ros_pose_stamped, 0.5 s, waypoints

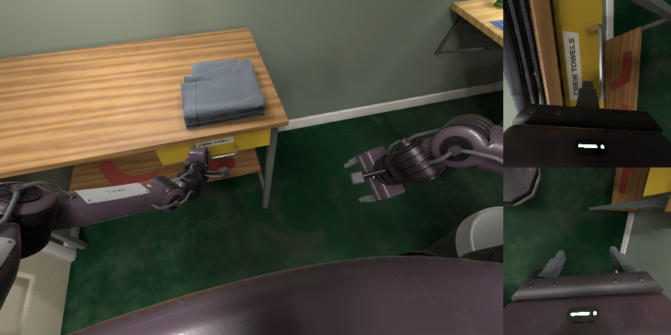R 364 -370 873, 34 4 -94, 93 11 34, 87. L 646 8 754, 82 -27 -50, -47 15 -87, 0. Base. Head -14 57. Camera 123 -20 1445, 52 -13 -84, -25 -97 0
right_pose: {position: {x: 0.3642, y: -0.3699, z: 0.8725}, orientation: {x: 0.655, y: 0.736, z: 0.129, w: 0.113}}
right_gripper: {position: 0.0865}
left_pose: {position: {x: 0.6463, y: 0.0078, z: 0.7540}, orientation: {x: -0.507, y: 0.701, z: -0.407, w: 0.293}}
left_gripper: {position: 0.0000}
base: {forward: 0.0000, left: 0.0000, turn_left: 0.000}
head: {pan: -0.251, tilt: 0.999}

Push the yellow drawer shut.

right_pose: {position: {x: 0.3633, y: -0.3694, z: 0.8732}, orientation: {x: 0.655, y: 0.736, z: 0.129, w: 0.114}}
left_pose: {position: {x: 0.5771, y: 0.0314, z: 0.7921}, orientation: {x: -0.512, y: 0.704, z: -0.398, w: 0.289}}
head: {pan: -0.252, tilt: 0.998}
